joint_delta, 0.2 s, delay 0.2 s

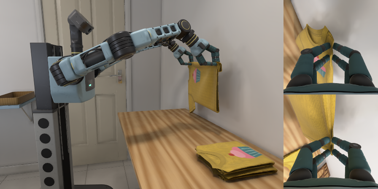R joints 114 17 -96 49 -99 64 -146, 745 -154 1147, 74 2 -67, 67 2 74, 1, tips 19 -9 128, 19 8 129, -19 10 129, -19 -7 129. L joints 122 24 -112 56 -88 59 36, 736 203 1146, 74 2 -67, 67 1 74, 0, tips 18 10 129, 19 -7 128, -19 -8 129, -19 9 129. Torso joints 616. Base. Camera 382 -1002 1140, 2 99 -17, 100 -2 0

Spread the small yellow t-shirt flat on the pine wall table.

R492497504457506495467499t499519489i500470479m500468479r500530479 L472438515409515500465499t501479488i500529479m500530479r500469479 B490507509
